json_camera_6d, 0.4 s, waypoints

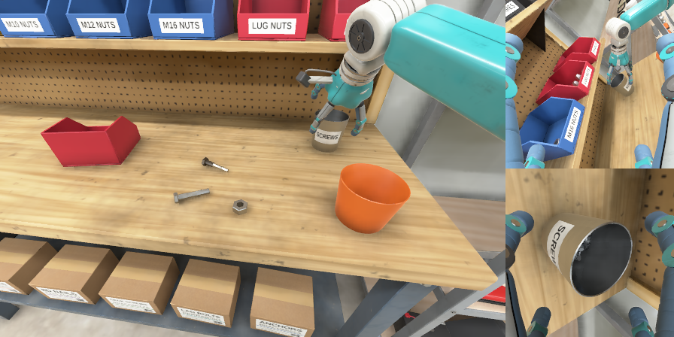R 190 -130 477, 8 28 96, 78 -62 12, 115, tips 0 -64 124, 64 0 125, 0 64 125, -64 0 125. L -288 -259 188, 97 -6 21, 21 61 -77, 126, tips 0 73 123, 73 0 123, 0 -73 123, -73 0 123. Camera 292, 0 -80 -60
{"right": {"position": [0.190, -0.130, 0.477], "rotation": [-0.624, -0.733, 0.271, 0.777, -0.618, 0.118], "gripper": 0.115, "thumb": [0.000, -0.064, 0.124], "index": [0.064, 0.000, 0.125], "middle": [0.000, 0.064, 0.125], "ring": [-0.064, 0.000, 0.125]}, "left": {"position": [-0.288, -0.259, 0.188], "rotation": [0.080, -0.794, -0.603, 0.209, 0.605, -0.768], "gripper": 0.126, "thumb": [0.000, 0.073, 0.123], "index": [0.073, 0.000, 0.123], "middle": [0.000, -0.073, 0.123], "ring": [-0.073, 0.000, 0.123]}}

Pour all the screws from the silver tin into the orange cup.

{"right": {"position": [0.200, -0.114, 0.523], "rotation": [-0.625, -0.733, 0.268, 0.776, -0.619, 0.117], "gripper": 0.109, "thumb": [0.000, -0.063, 0.124], "index": [0.060, 0.000, 0.124], "middle": [0.000, 0.060, 0.124], "ring": [-0.060, 0.000, 0.124]}, "left": {"position": [-0.289, -0.259, 0.187], "rotation": [0.080, -0.793, -0.604, 0.209, 0.606, -0.768], "gripper": 0.126, "thumb": [0.000, 0.073, 0.123], "index": [0.073, 0.000, 0.123], "middle": [0.000, -0.073, 0.123], "ring": [-0.073, 0.000, 0.123]}}
